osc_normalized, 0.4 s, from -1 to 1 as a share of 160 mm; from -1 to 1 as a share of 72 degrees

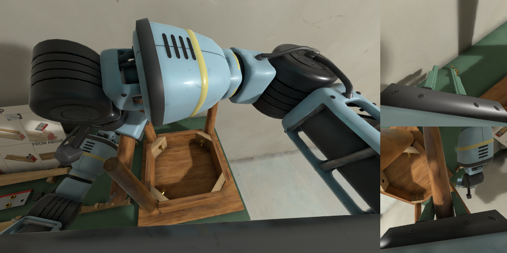R 404 140 339, 42 8 -90, 29 93 22, 36. L 698 234 84, 75 -20 -63, -53 -74 -40, 28. Base. Camera 171 -4 613, 66 -3 -75, -5 -100 0

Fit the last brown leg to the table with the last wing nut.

[0.000, 0.000, 0.000, 0.000, 0.000, 0.000, 0.52, -0.052, -0.124, -0.115, -0.147, 0.248, 0.075, 0.49, 0.000, 0.000, 0.000]
